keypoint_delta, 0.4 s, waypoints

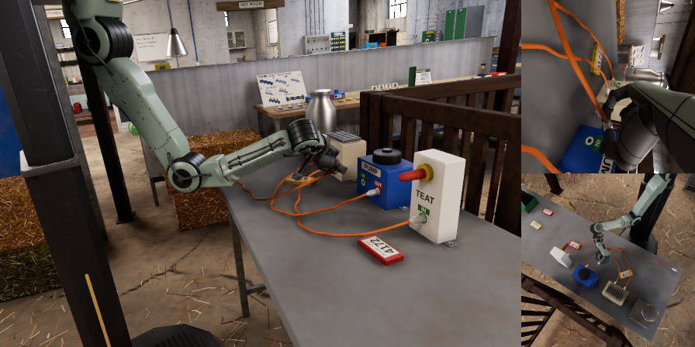R 218 374 996, 75 63 19, -25 0 97, 0, tips 19 42 127, 34 68 131, 8 54 75, -14 52 67. Base. Camera 482, -3 34 94, 100 9 0

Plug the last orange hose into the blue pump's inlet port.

R517513503497501511499501502t505510495i493488492m500500500r500500499 B500500500
